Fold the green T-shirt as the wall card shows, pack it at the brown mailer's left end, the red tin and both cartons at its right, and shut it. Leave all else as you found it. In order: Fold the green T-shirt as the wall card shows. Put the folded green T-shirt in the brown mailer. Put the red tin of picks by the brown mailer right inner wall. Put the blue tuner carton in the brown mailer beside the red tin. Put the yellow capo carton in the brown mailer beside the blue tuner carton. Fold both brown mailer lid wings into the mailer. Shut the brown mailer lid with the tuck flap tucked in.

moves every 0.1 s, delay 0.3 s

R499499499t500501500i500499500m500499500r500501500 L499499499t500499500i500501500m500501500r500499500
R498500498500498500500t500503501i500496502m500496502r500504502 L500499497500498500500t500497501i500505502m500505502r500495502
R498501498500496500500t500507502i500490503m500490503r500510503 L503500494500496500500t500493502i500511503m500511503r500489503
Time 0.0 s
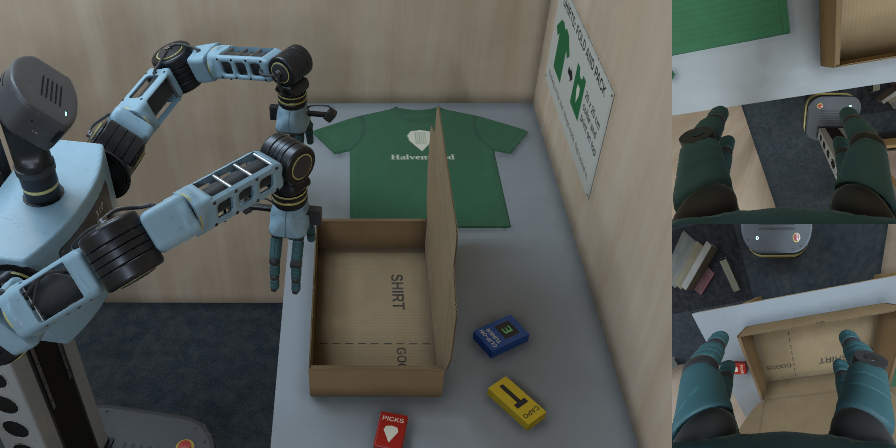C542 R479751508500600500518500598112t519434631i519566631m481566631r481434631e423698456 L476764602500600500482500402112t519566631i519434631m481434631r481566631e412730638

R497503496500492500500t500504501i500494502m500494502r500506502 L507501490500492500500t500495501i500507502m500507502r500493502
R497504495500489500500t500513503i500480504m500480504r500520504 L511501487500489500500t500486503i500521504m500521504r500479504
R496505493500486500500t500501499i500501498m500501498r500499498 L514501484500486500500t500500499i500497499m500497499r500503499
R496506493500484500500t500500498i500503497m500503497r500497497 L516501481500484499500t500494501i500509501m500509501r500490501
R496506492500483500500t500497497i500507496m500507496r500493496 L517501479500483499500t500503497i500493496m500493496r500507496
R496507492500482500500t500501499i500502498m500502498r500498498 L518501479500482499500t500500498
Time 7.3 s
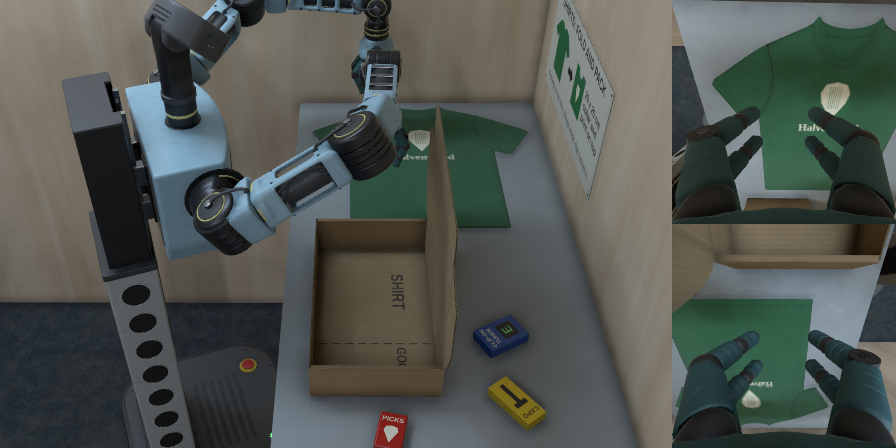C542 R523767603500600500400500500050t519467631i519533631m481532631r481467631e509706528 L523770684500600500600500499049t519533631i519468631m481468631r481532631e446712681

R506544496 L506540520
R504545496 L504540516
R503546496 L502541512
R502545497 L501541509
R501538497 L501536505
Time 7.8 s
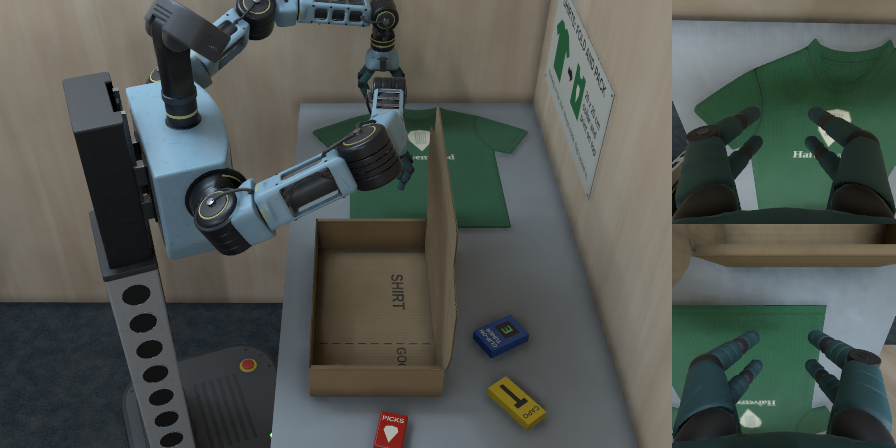C542 R526785602500600499400500501050t519467631i519533631m481533631r481467631e513714528 L527786695499600500600501499049t519533631i519468631m481468631r481532631e453723680

R500529498 L500527502
R500517498 L499515500
hold
R499502499
hold
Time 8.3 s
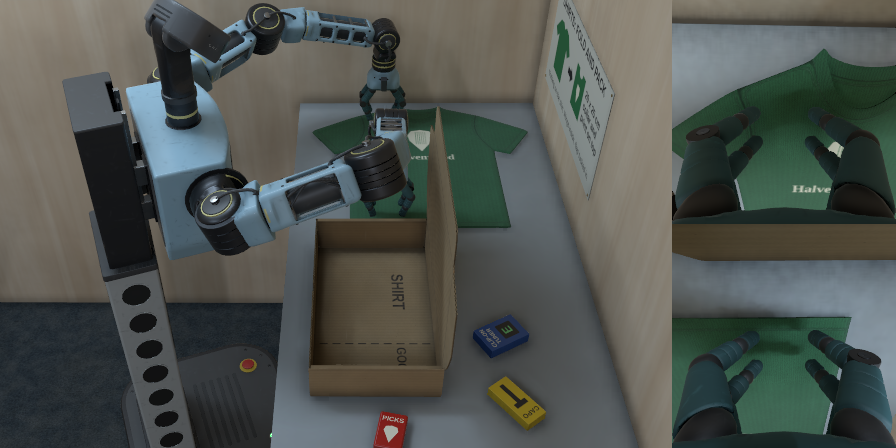C542 R527802601500600499400500501050t519467631i519533631m481533631r481467631e515721530 L528802698500600500600500499049t519533631i519468631m481468631r481532631e455731679

hold
L499500499
R499501499 L499501499
R499502499 L499502499
R499503499 L499502499
R500502499 L499502498
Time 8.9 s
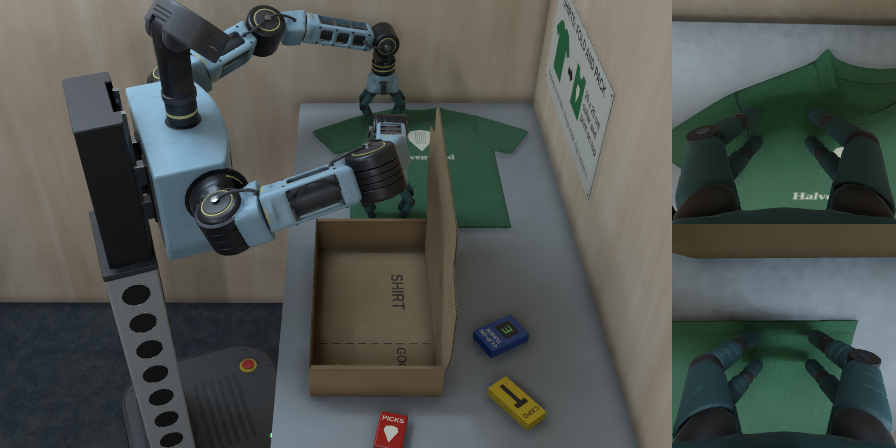C542 R527803601500600500400500501050t519467631i519533631m481533631r481467631e515721530 L528803698500600500600500499049t519533631i519468631m481468631r481532631e455731679

R500502499 L499502498
R500502499 L499502498
R499503499 L499502499
R499503499 L499503499
R499503499 L499503499
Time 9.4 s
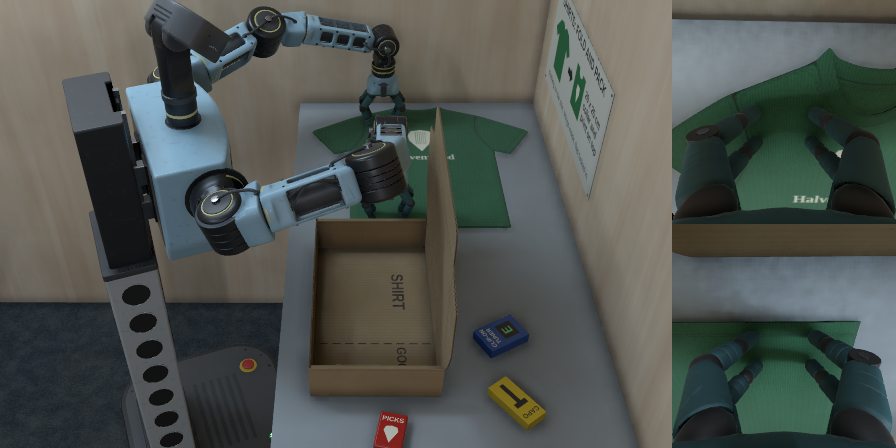C542 R527804601500600500400500501050t519467631i519533631m481533631r481467631e515722530 L528804698500600500600500499049t519533631i519468631m481468631r481532631e456732679

R499503499 L499503499
L499502499
R499502499 L499502499
Lr500501500
Rm500501500 L499502499
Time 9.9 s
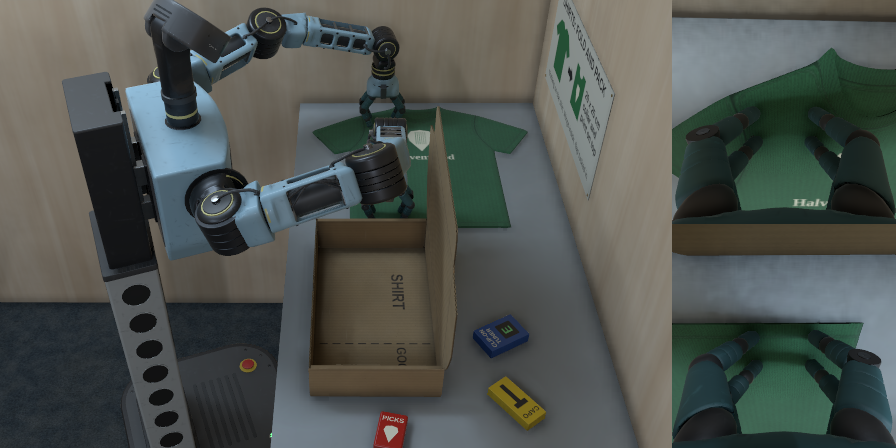C542 R527805601500600500400500501050t519467631i519533631m481532631r481467631e515722531 L528805698500600500600500499049t519533631i519467631m481467631r481532631e456732679

R500502499 Li500499501m500499501r500501501
Rt500501500 Lt500501501
Lr500502501
Rm500501500
R499502499t500504499i500494499m500494499r500506499 Lt500496499i500506499m500506499r500494499
Rt500511497i500482496m500483496r500517496 Lt500490498i500515497m500515497r500484497
Rt500518496i500472492m500472492r500528492 Lt500484496i500524493m500524493r500475493
R500502499i500477493m500477493r500523493 Lt500487497i500519495m500519495r500481495
R499502499t500509499i500489497m500488497r500512497 Lt500493499i500510498m500510498r500490498
